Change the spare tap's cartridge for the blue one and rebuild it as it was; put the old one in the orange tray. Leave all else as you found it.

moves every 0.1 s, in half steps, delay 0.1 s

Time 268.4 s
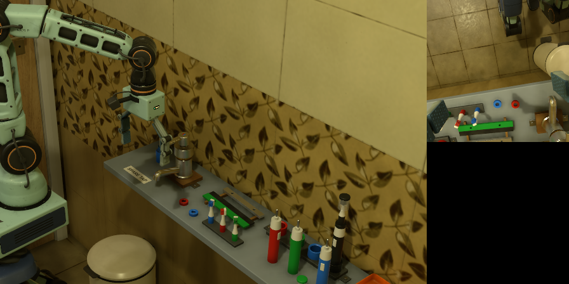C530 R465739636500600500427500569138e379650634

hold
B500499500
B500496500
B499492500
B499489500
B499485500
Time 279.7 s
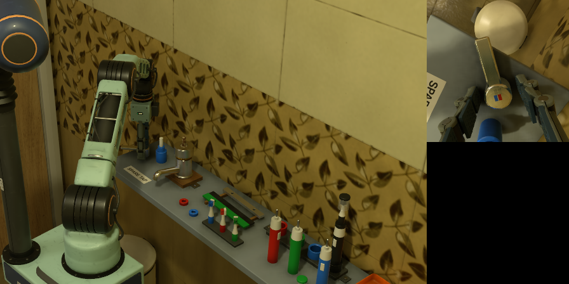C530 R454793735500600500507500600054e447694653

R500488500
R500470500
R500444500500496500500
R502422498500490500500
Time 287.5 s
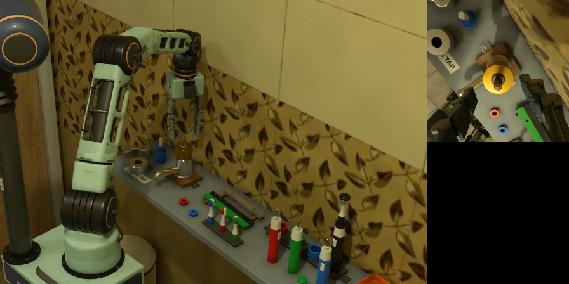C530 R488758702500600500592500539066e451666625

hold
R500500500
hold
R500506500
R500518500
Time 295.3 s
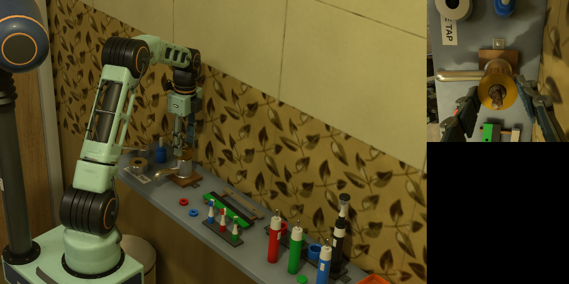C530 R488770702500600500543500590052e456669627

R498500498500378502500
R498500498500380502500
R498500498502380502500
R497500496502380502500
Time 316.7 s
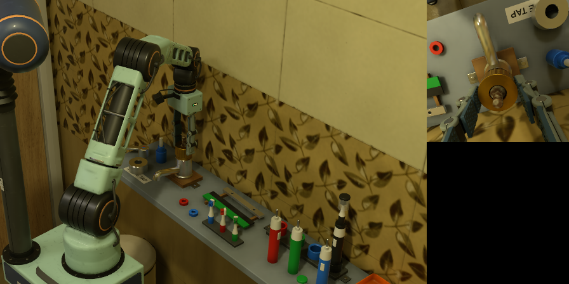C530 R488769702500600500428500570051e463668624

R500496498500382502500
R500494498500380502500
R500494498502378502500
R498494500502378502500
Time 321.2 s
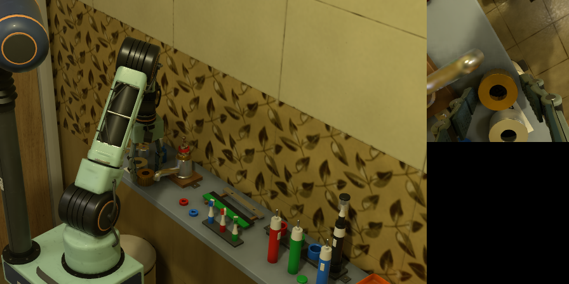C530 R460790696500600500411500455066e463669625

R504426501500522500500
R508404501500544500482
R517396504500566500500
R529396508498582500500
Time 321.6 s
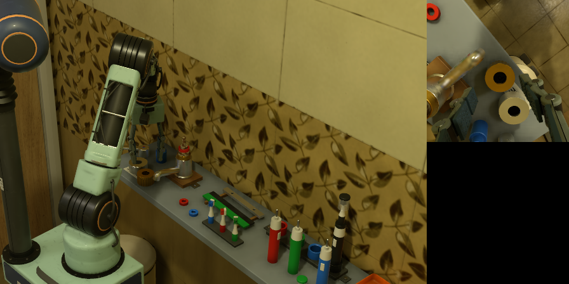C530 R461773696500600500403500477062e460664618

R548408513498590500500
R567422516498594500500
R586448520498590500500
R596474522498582500500
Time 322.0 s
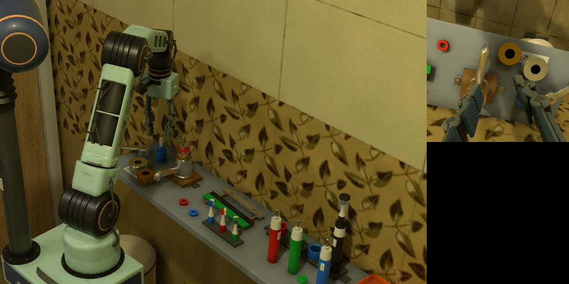C530 R475753699499600500413499550048e458662616

R582510518498560498500
R556534512500538498500
R527548506500520498500
R510548501
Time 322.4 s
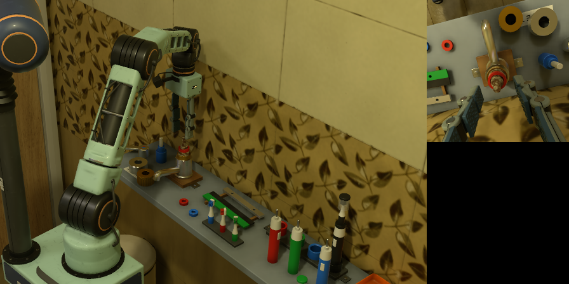C530 R488757702500600500433500575048e462666620

R500530500502500500500e510506501
Re508502497
hold
R498500500
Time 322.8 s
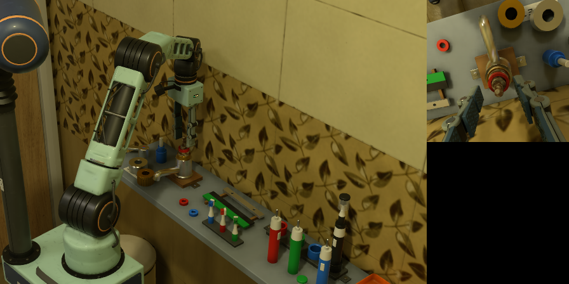C530 R488762702500600500434500575048e464667621

R498504500
R500512500
R500524502
R500528502
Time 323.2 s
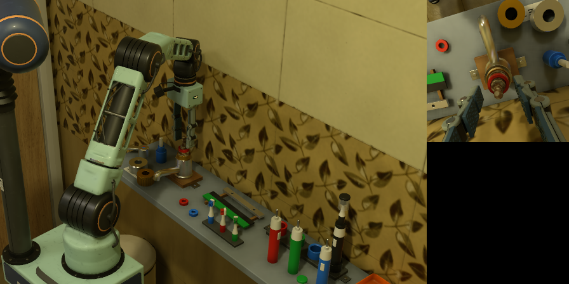C530 R488764702500600500434500575048e464667622

R500524500
hold
hold
R500500500
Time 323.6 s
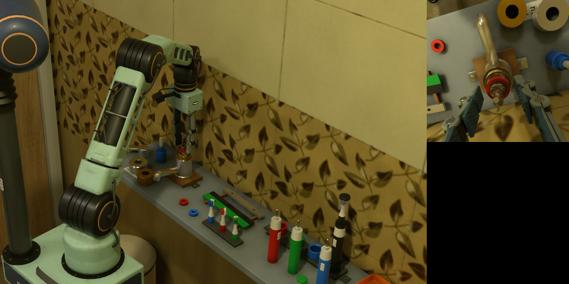C530 R488768702500600500434500575048e464668623

R500500500500500500472
hold
hold
hold
hold
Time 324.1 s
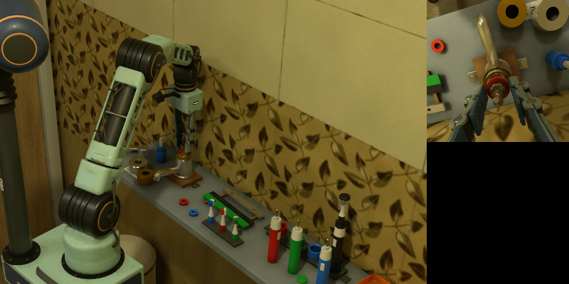C530 R488768702500600500434500575033e464668623

hold
hold
hold
R500484500
R500466500
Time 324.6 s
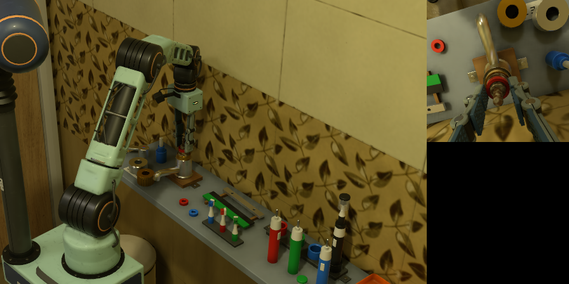C530 R488767702500600500434500575033e464668623

R500440500
R501424496500498500500
R504434475498492500500
R509464450498486500500
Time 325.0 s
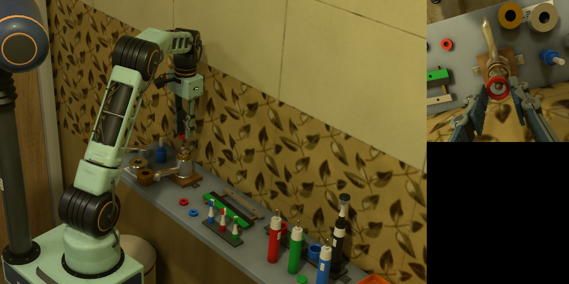C530 R488753700500600500432500573033e462665618

R510508430500476500500
R512546419500468500500
R510576434498464500500
R507596454498462500500
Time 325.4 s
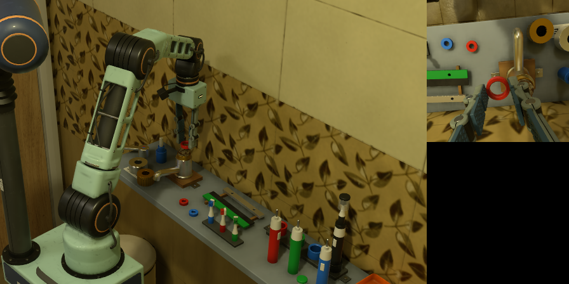C530 R491758686500600500420500560033e461660610

R502606473500464500500
R502606484502468500500
R501600490500474500500
R499590496500482500500
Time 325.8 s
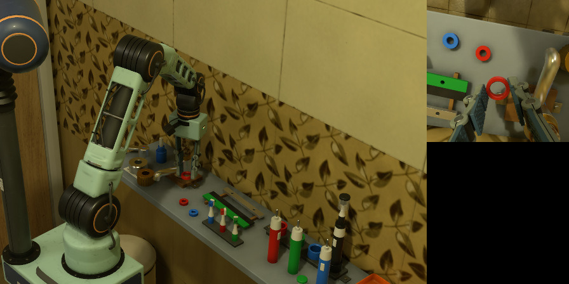C530 R491781681500600500407500537033e465662611

R500566498
R500540498
R500516500
hold
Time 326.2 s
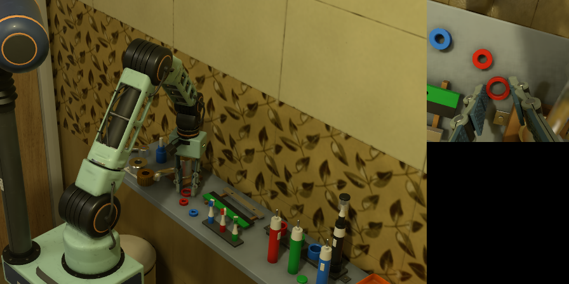C530 R491793680500600500405500532033e469667617

hold
R500502502500500500515
hold
R500500500
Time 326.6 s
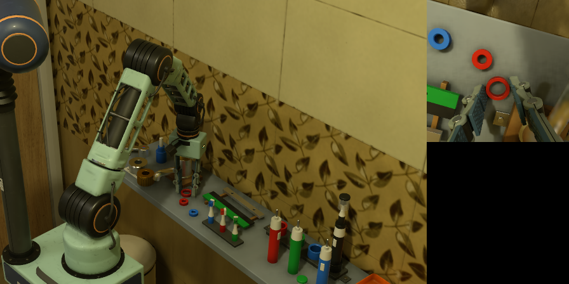C530 R491794681500600500405500532041e470667617

hold
R500486500
R500466502500502500500
R500440502500508500484
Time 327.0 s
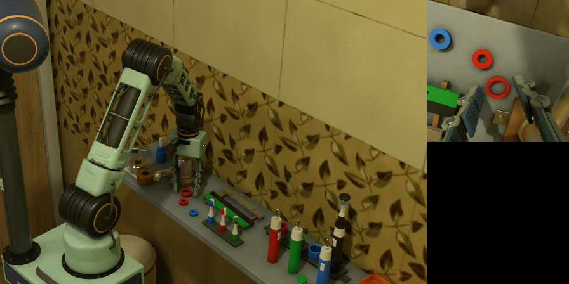C530 R491792681500600500405500532048e469667617

R501414504500518500500
R499396508500528500500
R498392516500534500500
R496398529498536500500
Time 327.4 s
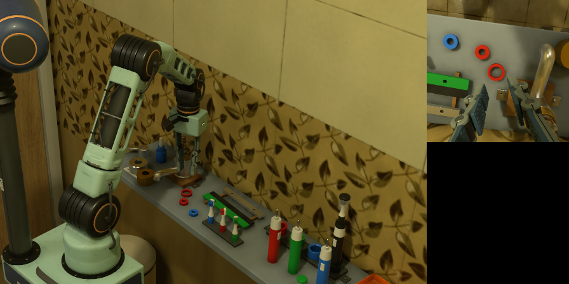C530 R491772682500600500411500546032e464661610

R495402545498538500500
R491422564498536500500
R486452583500532500500
R487490579500524500500
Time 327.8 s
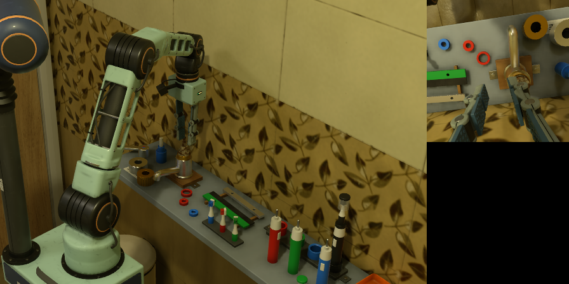C530 R490753693500600500427500568032e460661611

R491520552500514500500
R497528523500506500500
R499516506
hold
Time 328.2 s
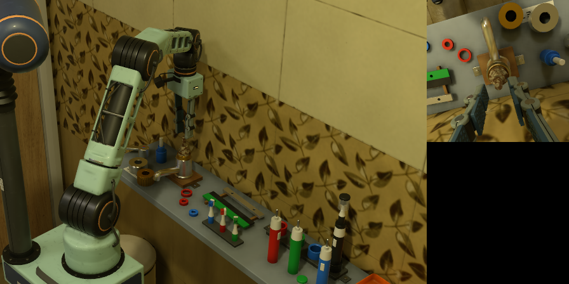C530 R488756702500600499434501575032e462666621

hold
hold
R500518502
R500536500500502500500
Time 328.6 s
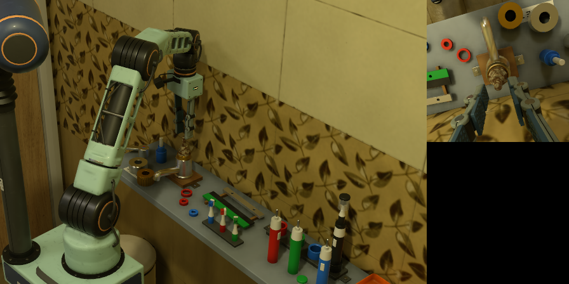C530 R488757702500600500434500575032e462666621

R500540500
R500530500
R500516500
R500506500
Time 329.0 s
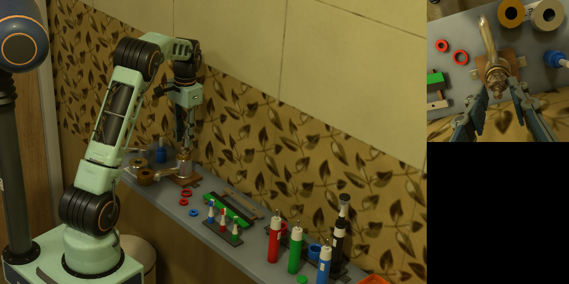C530 R488764702500600500434500575032e463667622

hold
R500500500500500500468
hold
hold
hold
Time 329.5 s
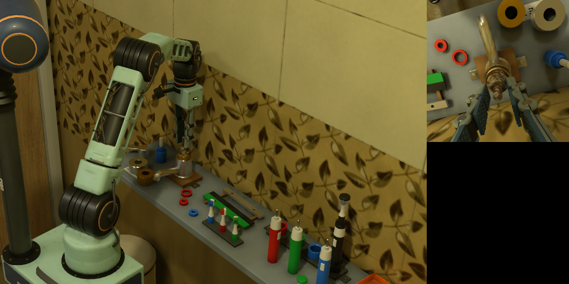C530 R488764702500600500434500575022e463668623

hold
hold
hold
hold
R500488500
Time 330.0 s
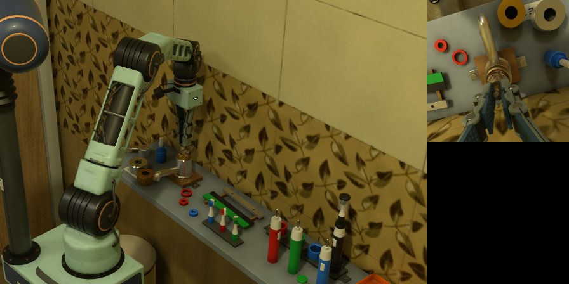C530 R488764702500600500434500575011e463668623

R500476500
R500458500
R502444500
R503420493
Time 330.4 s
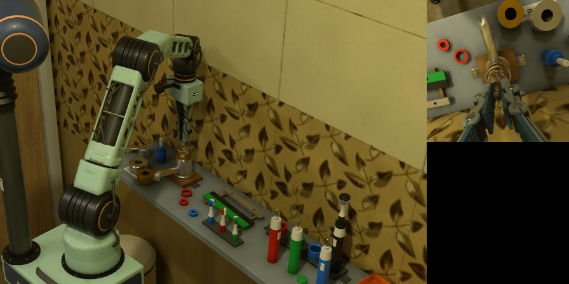C530 R488759702500600500434500575011e462667621

R506406483
R513404468
R525412452
R535430436
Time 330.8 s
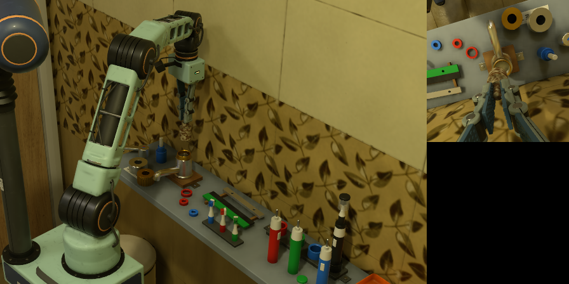C530 R489740699500600500434500575011e460663616

R541444421
R546460414
R549472410
R553484409
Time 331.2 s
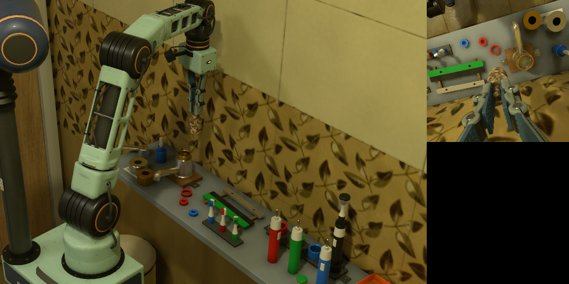C530 R498727683500600501434500575011e458657604

R553488409
R553492409
R557494407
R557496409
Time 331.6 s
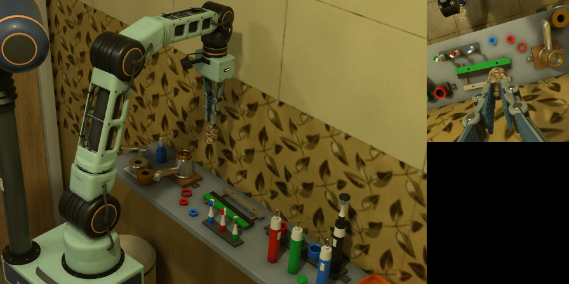C530 R509725663500600500434499575011e455654594

R558498411
R560498410
R560496412
R562496412
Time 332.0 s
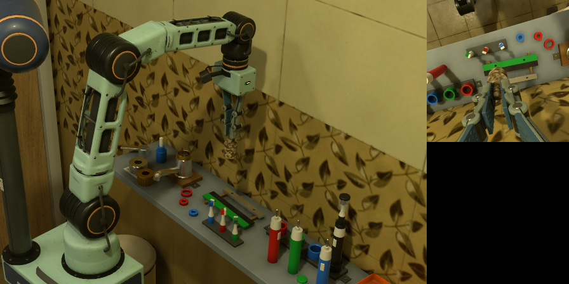C530 R522724643500600500434499575011e454653588

R562496412
R562496414
R566496413
R566496415
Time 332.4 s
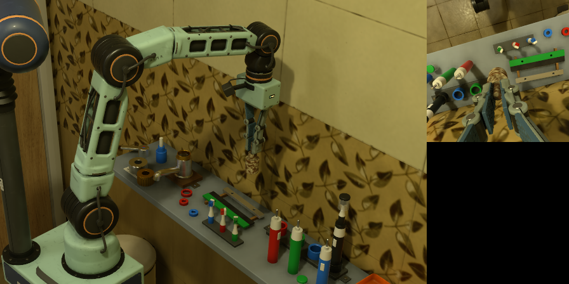C530 R536723624500600500434500575011e457653585

R565496418
R564494416
R568494415
R569496417
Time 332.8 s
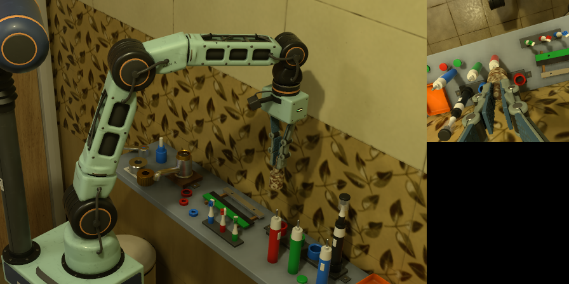C530 R550722605500600500434500575011e465655585

R571496417
R569496421
R571498419
R573502420
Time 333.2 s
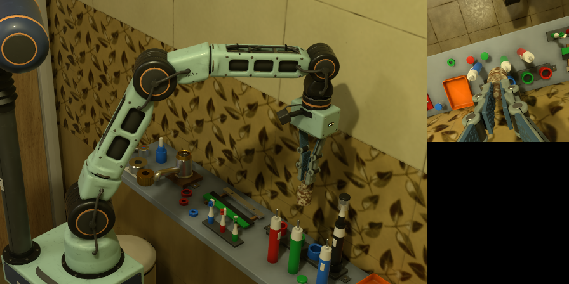C530 R567721586499600500434500575011e482662582

R576504424502500500500
R581514429
R584526437
R579546460
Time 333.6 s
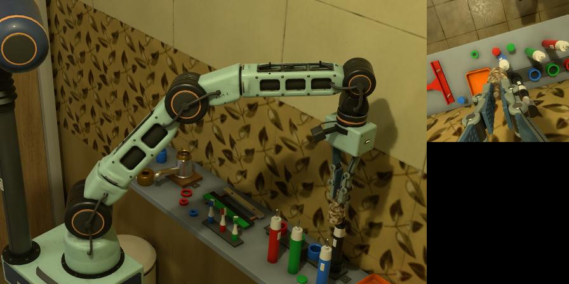C530 R581722571499600500434499575011e497672577

R574566479
R566584498
R554590510
R543596516
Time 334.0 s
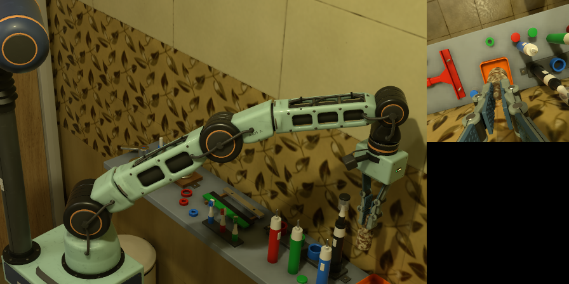C530 R597735566499600500434499575011e514691573

R535598517
R524598515
R518598512
R509580507500502498500
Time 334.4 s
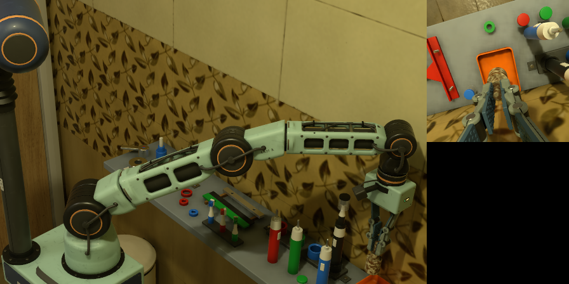C530 R605757569499600500434499575011e519699574

R503554504
R500524502
hold
hold
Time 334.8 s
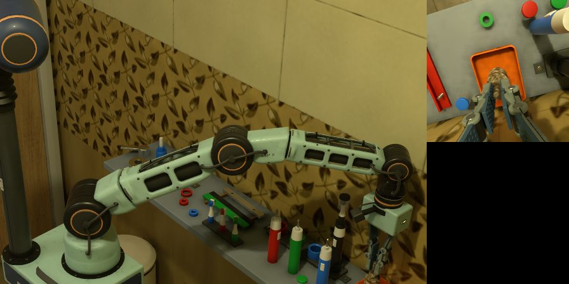C530 R606770570500600500434500575011e519699576

hold
R500512500
R500526500
R500536500
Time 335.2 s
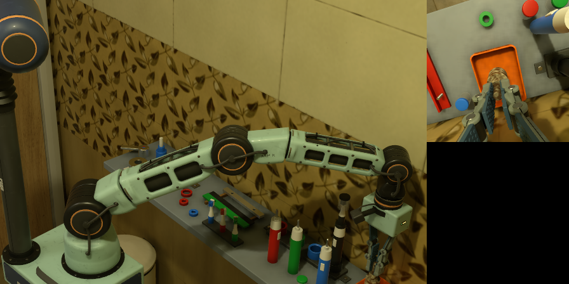C530 R606771570500600500434500575011e519699576

R498536500
R498530500
R500520500
R500510500
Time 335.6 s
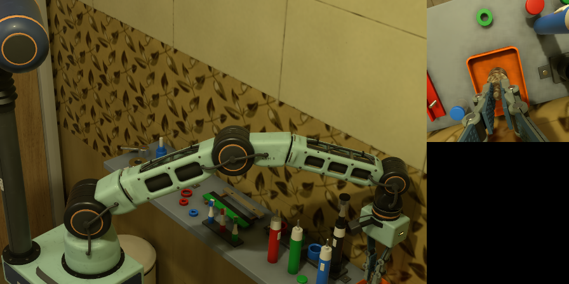C530 R606778570500600500434500575011e519700576

hold
hold
R500506500502500500521
hold
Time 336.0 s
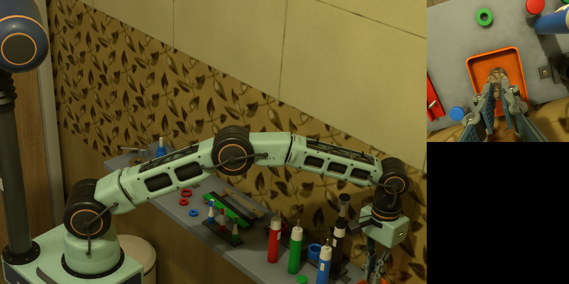C530 R606778570500600500434500575011e519700577

hold
hold
hold
hold
R502488500
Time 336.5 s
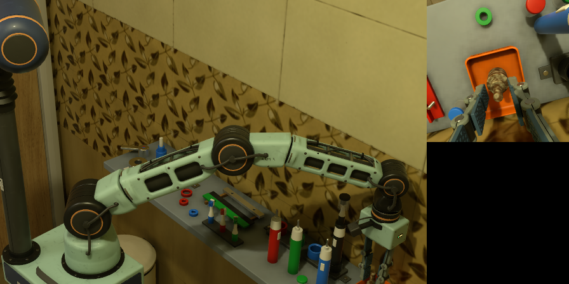C530 R606779570500600500434500575032e519700576

R502468500
R500442498
R495414497
R485400494
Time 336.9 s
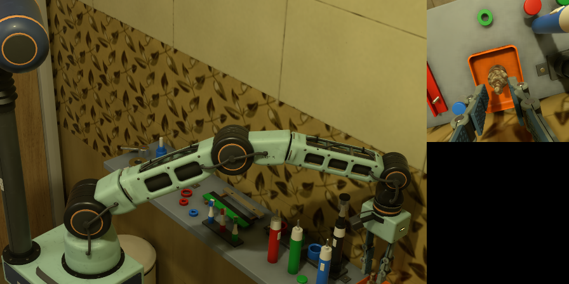C530 R606773570500600500434500575032e518699576

R474400490
R458406490
R438414491
R421430501498498502500
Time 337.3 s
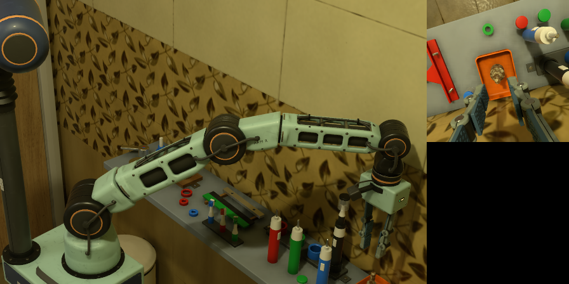C530 R601751568501600500434500576032e513690575

R412450517
R409470538
R409484554
R413494567
